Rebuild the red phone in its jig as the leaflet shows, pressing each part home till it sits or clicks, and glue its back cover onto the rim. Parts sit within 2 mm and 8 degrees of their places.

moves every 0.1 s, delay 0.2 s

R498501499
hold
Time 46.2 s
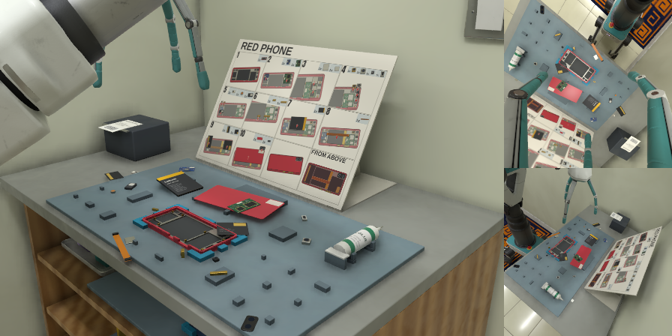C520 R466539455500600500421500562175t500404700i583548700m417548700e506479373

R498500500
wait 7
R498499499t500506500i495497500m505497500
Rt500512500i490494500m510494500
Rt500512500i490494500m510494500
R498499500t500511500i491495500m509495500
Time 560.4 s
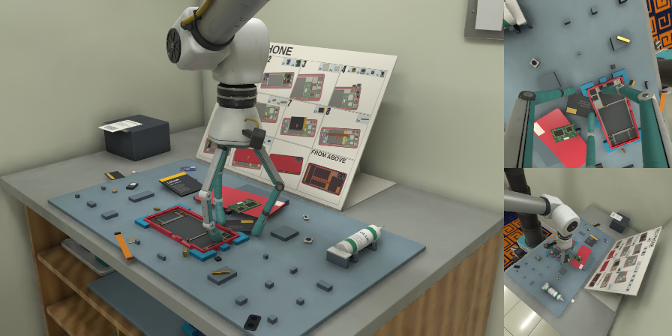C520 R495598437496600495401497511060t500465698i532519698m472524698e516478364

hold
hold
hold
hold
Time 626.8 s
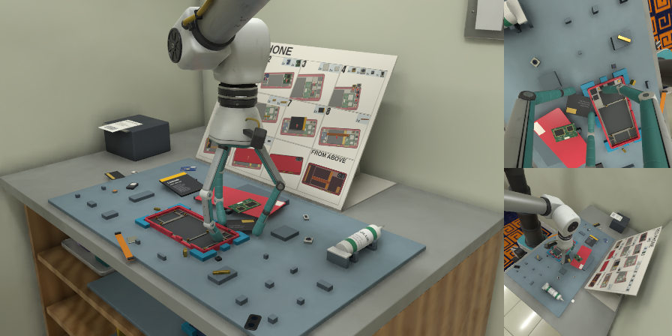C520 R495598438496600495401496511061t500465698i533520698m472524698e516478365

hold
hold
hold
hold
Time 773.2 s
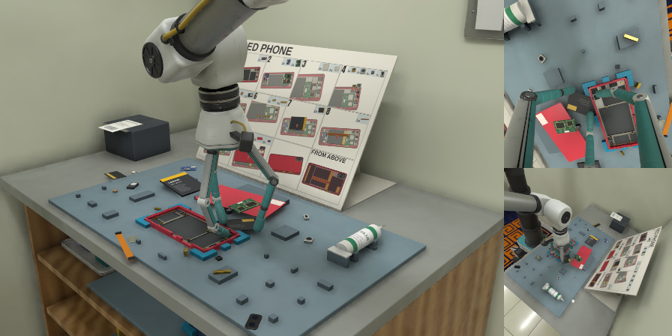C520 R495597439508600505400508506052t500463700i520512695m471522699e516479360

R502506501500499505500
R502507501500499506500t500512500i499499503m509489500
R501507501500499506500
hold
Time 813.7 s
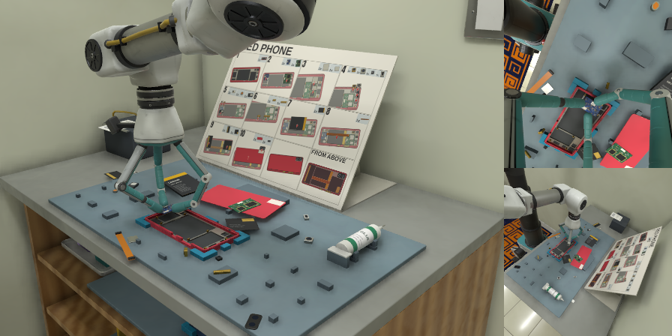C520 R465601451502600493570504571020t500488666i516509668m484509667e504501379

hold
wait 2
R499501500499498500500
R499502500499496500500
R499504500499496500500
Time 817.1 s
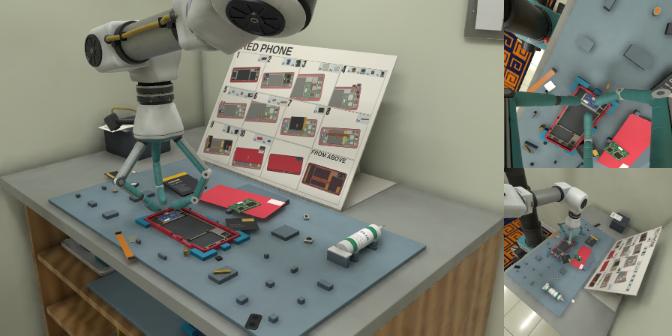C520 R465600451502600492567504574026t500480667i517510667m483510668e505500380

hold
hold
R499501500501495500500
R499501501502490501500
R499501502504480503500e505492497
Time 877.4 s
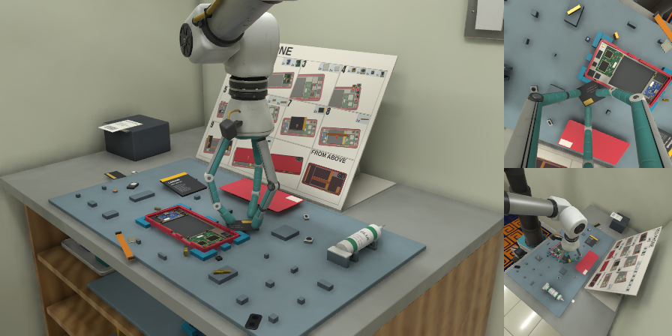C520 R500596445497600497436500576035t500476699i521512699m479512700e515481366

R498498499
R498497499t500497500i505502501m497501500
R498498499501501499500t500491500i511505500m493504500
R498498499502502498500t500490500i513507499m491505499
R498499499503503498500i505503499m494504500
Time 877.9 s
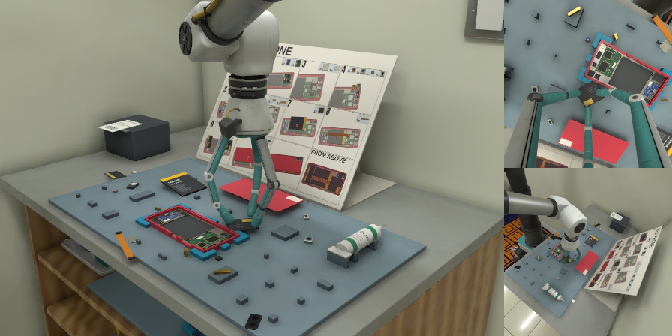C520 R500595445497600497436501576039t500474699i524513701m478513700e515480366

R497499498503504498500i500501499
R496499498504505498500
R496499498504505497500
R497500498504505497500i499499500
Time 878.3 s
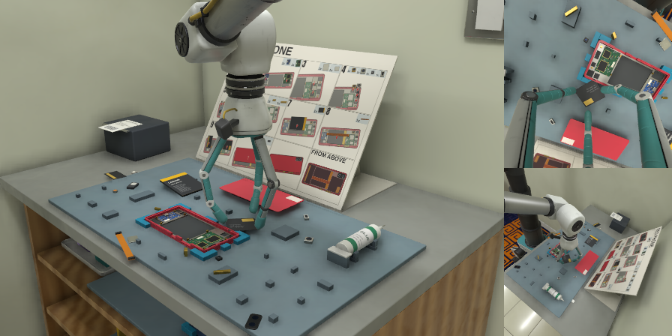C520 R500595445499600500438499579057t500466699i531518700m470517700e516480364

R497500498503504498500
R497500498503504498500
R497499498504504498500
R496499498504505498500
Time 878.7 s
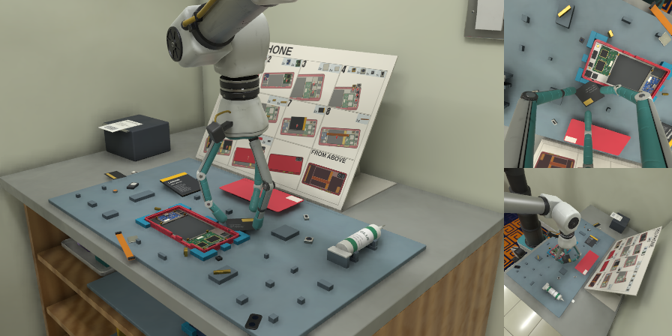C520 R499595445502600504443498582056t500466699i530517699m470517700e516481361

R496499498504505498500
R496500498504505498500
R496500498504505498500
R497500498504504498500
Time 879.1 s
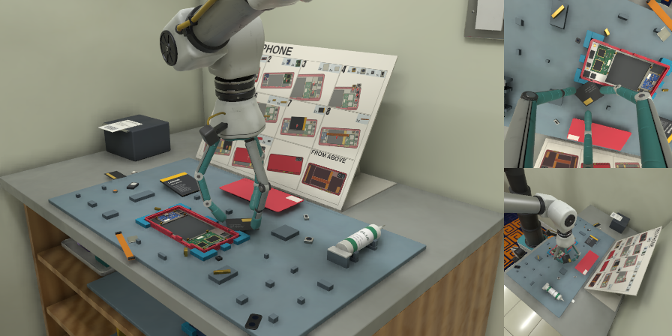C520 R499594444505600508447495585056t500466699i530517700m470517700e516482358

R498500498503504498500
hold
R498500499
hold
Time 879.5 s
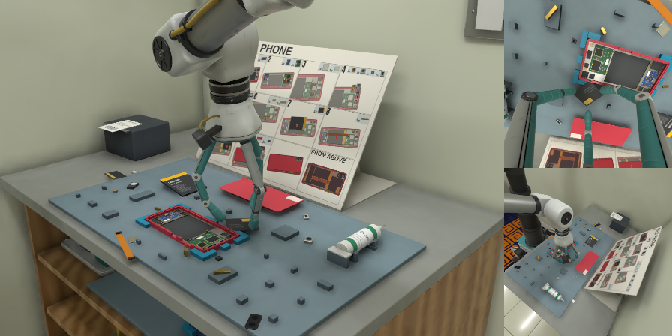C520 R499594444507599512451493587056t500466699i530517700m470517700e515483355

hold
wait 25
R498502499
R498503499501500499500
R498505499
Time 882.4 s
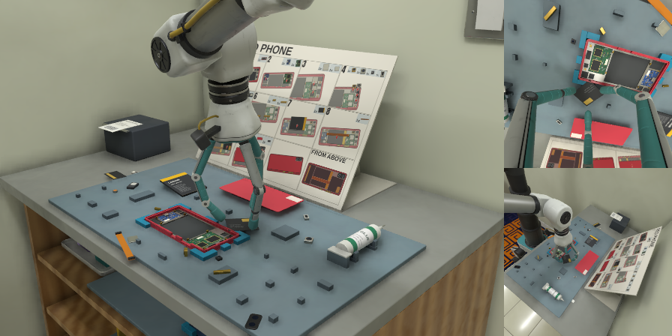C520 R498594444507599512452493587056t500466699i530517700m470517700e515483354

R498505499502500499500
R498505499
R498505499501500499500
R498504499501501499500
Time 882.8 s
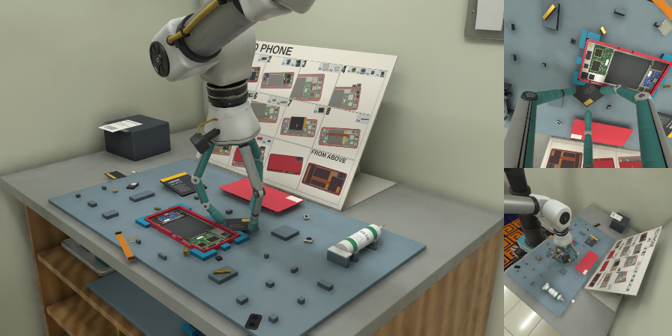C520 R498595444508599514452492587056t500466699i530517700m470517700e515484354

R498505499501501499500
Ri501500500
hold
Ri503500501
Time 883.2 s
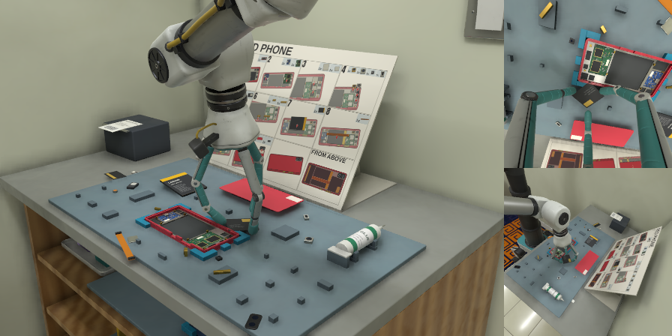C520 R498596444509598515452491588055t500466699i528517699m470517700e515485353

hold
hold
Ri503499500
hold
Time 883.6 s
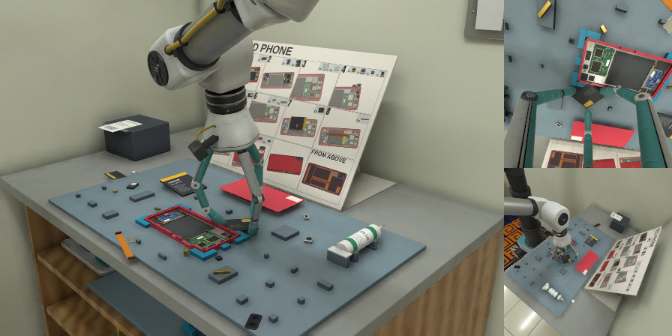C520 R498597444509598515453491588056t500466699i529518699m470517700e515485353

Ri504499500
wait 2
R499501500
R500501501i504499501
R501501502i505499501
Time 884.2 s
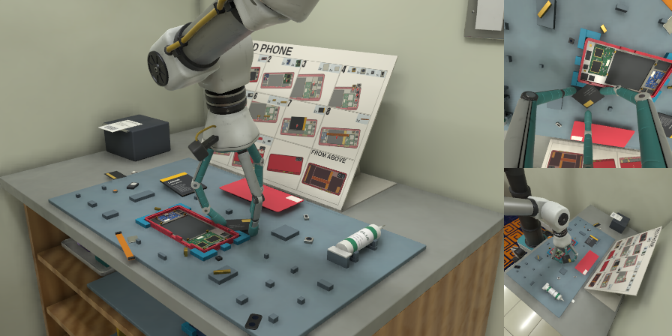C520 R499597444509598515453491588056t500466699i529518699m470517700e515485353

hold
hold
R500502500
Ri502500501
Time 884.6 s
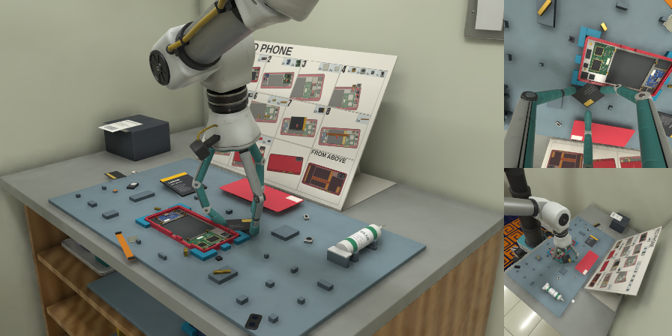C520 R499597445509598515453491588057t500465699i531517699m470517700e515485353

hold
hold
Ri501500501
hold
hold
Rt500500501i500500501
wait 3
Ri500501500
Ri499501500
Rt500500499
hold
hold
Ri499501500
hold
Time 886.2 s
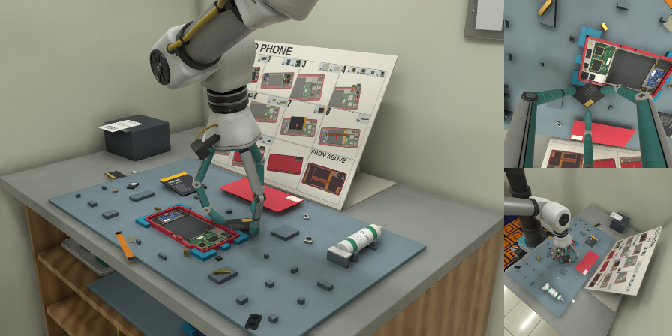C520 R499597444509598515452491587057t500465699i531517699m470517700e515485354

Ri498501500
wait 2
Rt500500501
R501501500500501499500
R501501500500502499500
R502501501501502499500
R502502501501502499500i497500500
R502502501501502499500
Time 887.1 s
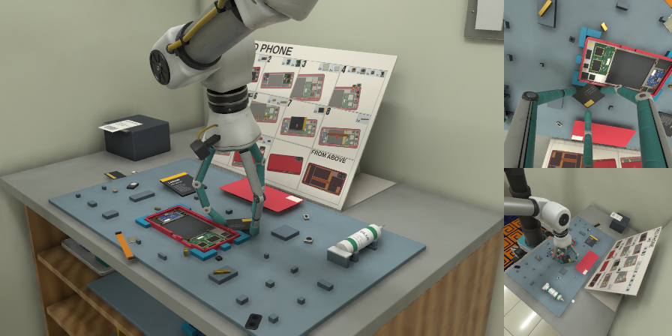C520 R499597444509598515453491588057t500466700i531518699m470517700e515485354

R502501500501502500500t500499500i496499500
R502501500502501502500
R502501500502500503500
R502500500503500503500i495499500
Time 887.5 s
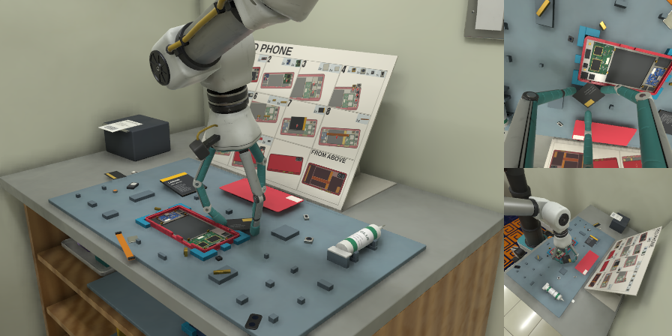C520 R499597444509598515455491589057t500466700i532518700m470517700e515485353

hold
Rt500499500i495499500
R501501500
Rt500499500i494499499
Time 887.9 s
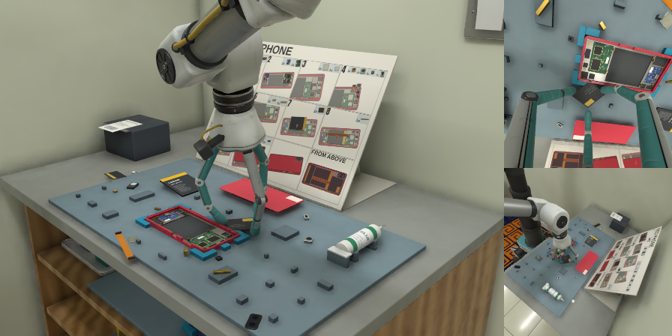C520 R500596444506598517455487589057t500466700i531518700m470517700e515485351

hold
Ri494498499
hold
hold
hold
Ri494498499
hold
hold
Ri494498499
hold
hold
hold
Rt500499501
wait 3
R501502501500499499500t500499500i495497499
R500502501500498499500
R500502501500497498500
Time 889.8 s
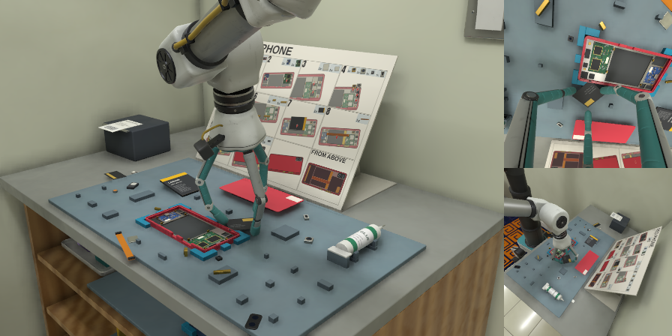C520 R500596444506598518455487589056t500466700i530518700m470517700e515484351

R500502501500497498500
R500502502500497498500
R500502502499497498500
R500502502499498498500i496498499
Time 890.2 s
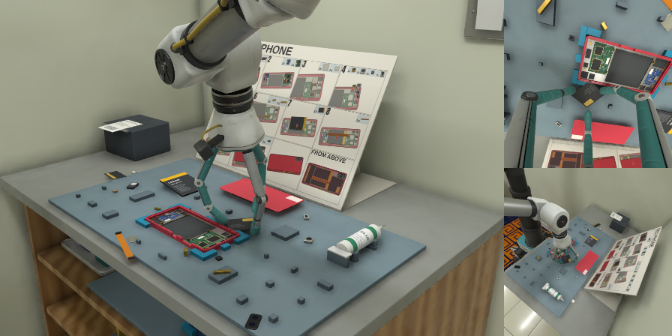C520 R499596445506598517453488587056t500465700i529517699m470517700e515485352

R500501502498498497500i497498499
R500501501498499496500t500501500e501498511
R499500501498499496500
R499500501t500502499i497498500
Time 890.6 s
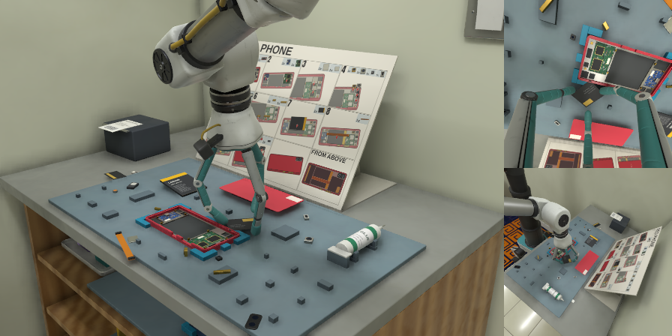C520 R499596445508598516450490586057t500464700i529517699m470517700e515485353

Ri497498501
Rt500503500i498498501
Rt500503500
hold
Rt500503499
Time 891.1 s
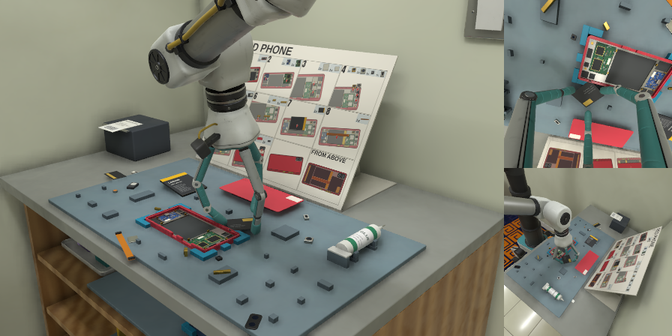C520 R499596445510598514449493586057t500464700i530517700m470517700e515484355

hold
Rt500504500
Rt500504500
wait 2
R499500502500500497500t500504499
R499499502499499496500
R498499502498499494500i496497499
R498499503497500494500
hold
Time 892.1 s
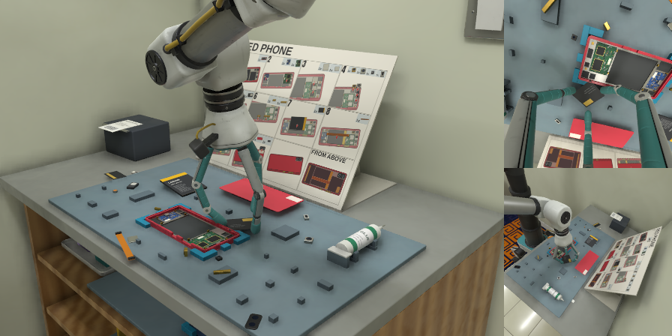C520 R499596445512598513449495586057t500465699i530518700m470517700e515485356

hold
R500500501500500499500i496498499
R500501500
Rt500499500
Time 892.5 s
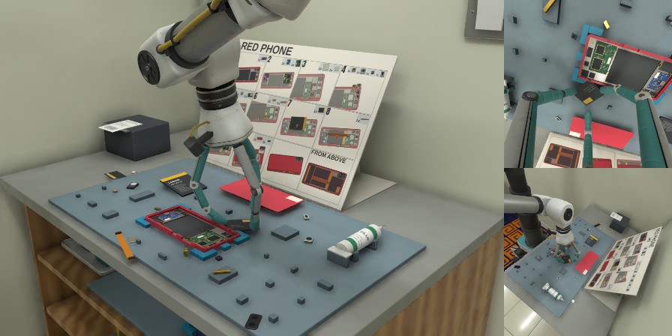C520 R499596445517598511449499586055t500468699i531516699m470518700e515485359

Ri495499500
hold
Rt500498501
hold
Rt500498501
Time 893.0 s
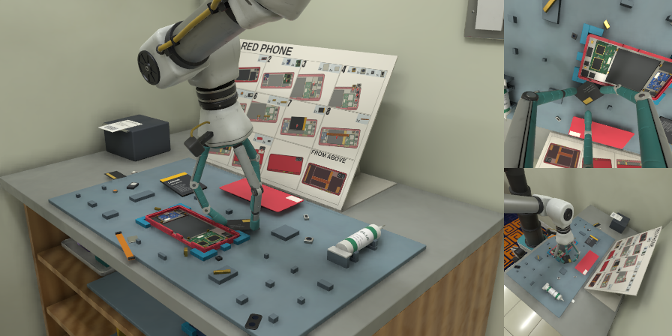C520 R499596446517598511449499586055t500468699i531517700m470518700e515485359

Rt500498500
hold
hold
Ri494499499
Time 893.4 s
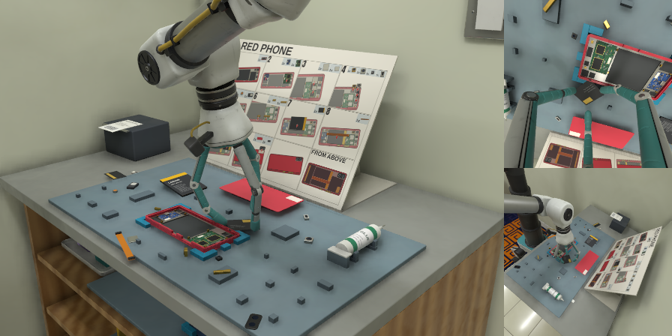C520 R499596446517598511449499586056t500466700i531517700m470518700e515485359

R500501499
R499501498
R499501497
R498501496
R498499496
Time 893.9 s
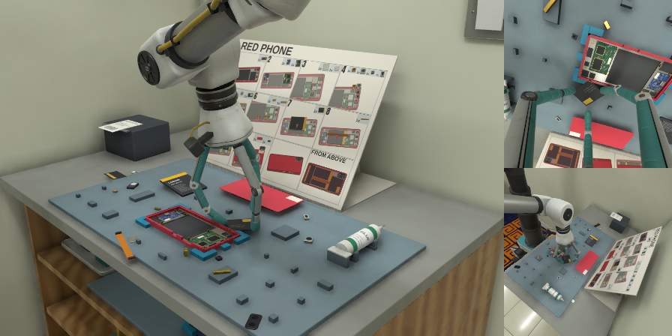C520 R499596445517598511449499586057t500465699i530518699m470518700e515485359

R498496497
R499493498
R499492499i498498500
R499492500t500501500i501499500
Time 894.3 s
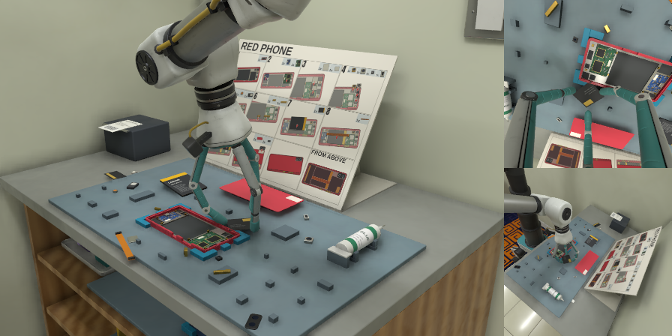C520 R499595444517598511449499586055t500465699i527518699m470518700e515485358

R498491500i504501501
R497493501500498500500t500495500i508504501m495502500
R495496501499494501500t500489500i512506500m491505500
R494499501498490501500t500485500i515508500m487507500
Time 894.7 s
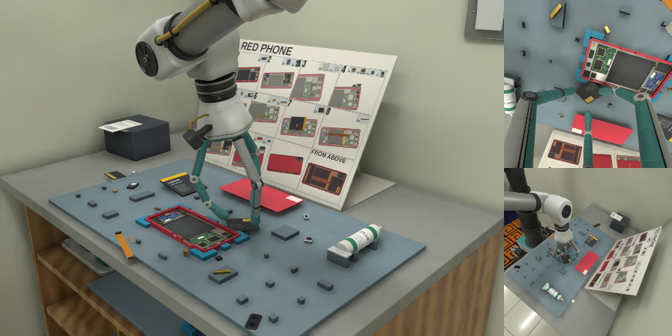C520 R499592444517598511449499586055t500465699i528517699m470518700e515484357

R492500501498487501500t500484500i515508500m486508500
R491501501498485501500t500487500i513507500m487507500
R491501502498485501500t500492500
R492501502498484502500
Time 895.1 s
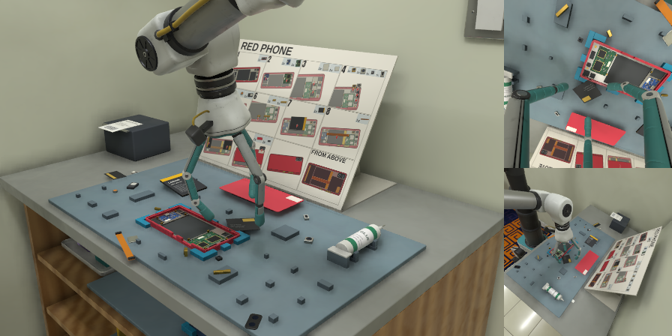C520 R497592445514598511440500580094t500446700i546526700m454526700e515483357

R492501502498484502500
R491502501498484502500
R491501501498485501500
R491501501499485501500
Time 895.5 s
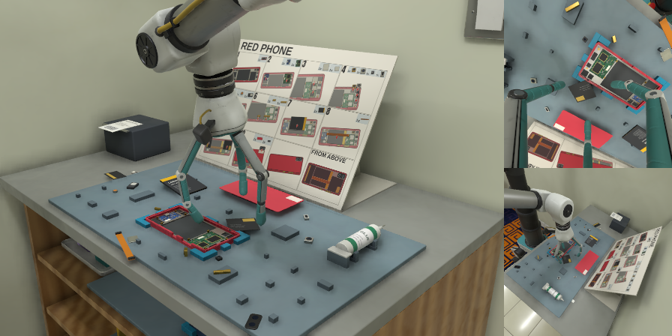C520 R495592445510599512426500567105t500441700i551529700m449529700e516482358

R492501502499485501500e501494508
R492501501499485502500
R493501501499487501500
R494501501499491501500
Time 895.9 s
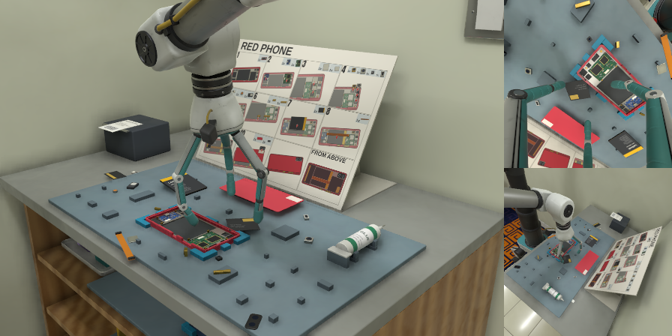C520 R492592446507599512415499553105t500441700i551529700m449529700e516481359

hold
hold
hold
hold
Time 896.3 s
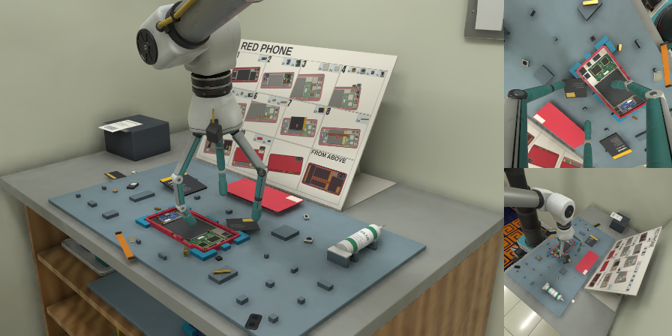C520 R490592446504599511411499545105t500441700i551529700m449529700e516479361

R498502499
R498503499
R498504499500500499500
R498504499
R498505499
R498505500500500499500
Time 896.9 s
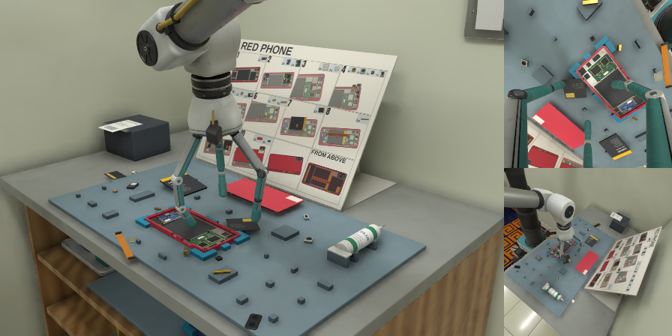C520 R490593446504599511411499545105t500441700i551529700m449529700e516480361

R498505500
R498504500500500498500
R498504499
R498504499
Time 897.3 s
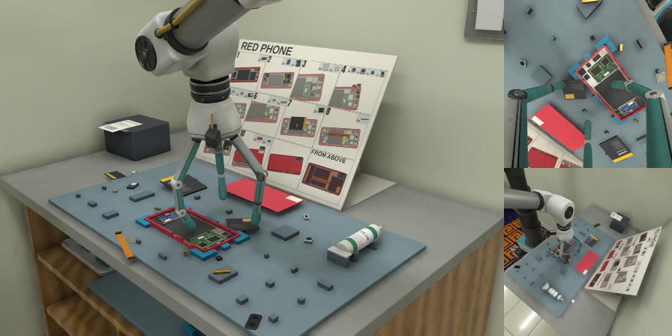C520 R490594446505599511411500545105t500441700i551529700m449529700e516481361

hold
hold
R499502499
hold
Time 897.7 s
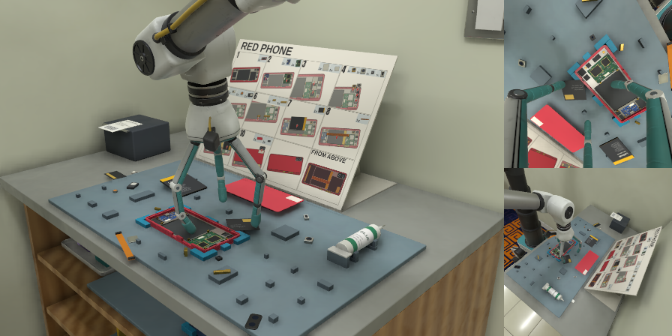C520 R490595446507599511411501545105t500441700i551529699m449529700e516481362

Ri500501500
hold
hold
hold
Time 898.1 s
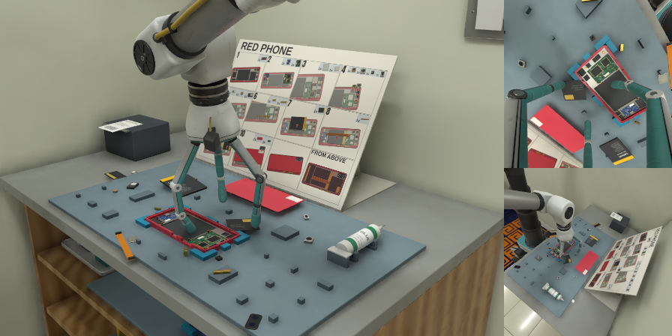C520 R490595446506599511411501545105t500441700i551529699m449529700e516481362

hold
R499503500501500500500
R499503500501500501500i501500501
R500504499500500502500i501501501
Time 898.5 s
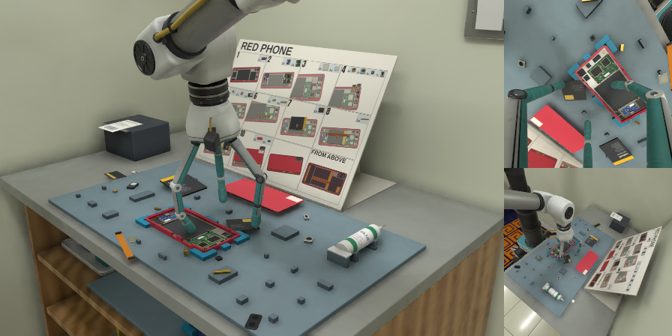C520 R490595446506599511411501545105t500441700i551530699m449529700e516481362

R500504499500500502500
hold
R499504499
hold
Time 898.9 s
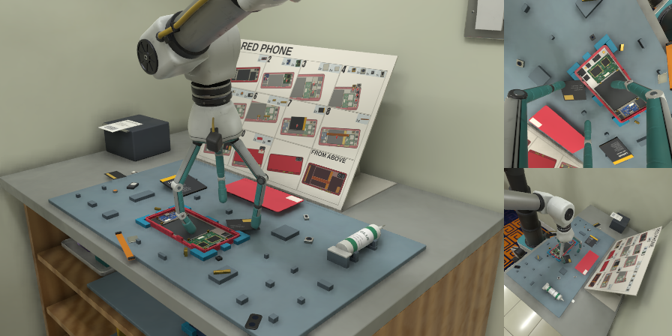C520 R490596446504599511410499545105t500441699i551529699m449529700e516481362

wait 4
R498503498500500501500
R497501497
R497499496499500501500
R497497495498500501500t500499500
